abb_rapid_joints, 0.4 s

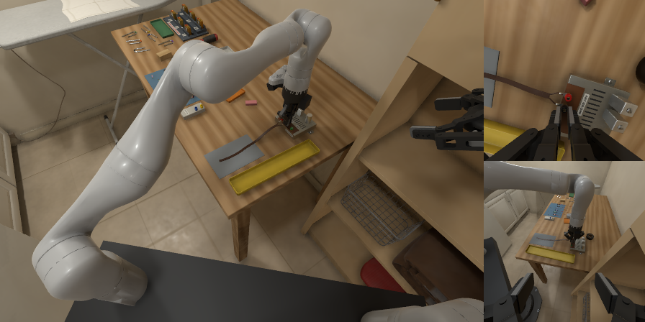R joints 21 -24 37 117 -36 64 81, 369 -268 362, 50 60 -62, 79 -61 5, 85. L joints 32 62 -7 34 7 83 85, 630 -50 58, 1 1 -100, 86 -51 0, 9. Camera 14 12 674, 56 9 -83, 16 -99 0
T_ROB_R: MoveAbsJ [20.7,-23.9,36.8,117.0,-36.5,63.5,81.4], vmax, fine, tool0;
T_ROB_R: g_MoveTo 85.3;
T_ROB_L: MoveAbsJ [32.0,62.4,-7.0,34.3,6.8,83.4,84.6], vmax, fine, tool0;
T_ROB_L: g_MoveTo 8.9;

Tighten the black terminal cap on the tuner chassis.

T_ROB_R: MoveAbsJ [20.7,-23.9,36.8,117.0,-36.4,63.5,81.4], vmax, fine, tool0;
T_ROB_L: MoveAbsJ [28.7,63.2,-19.4,34.3,17.5,84.3,106.2], vmax, fine, tool0;
T_ROB_L: g_MoveTo 0.0;
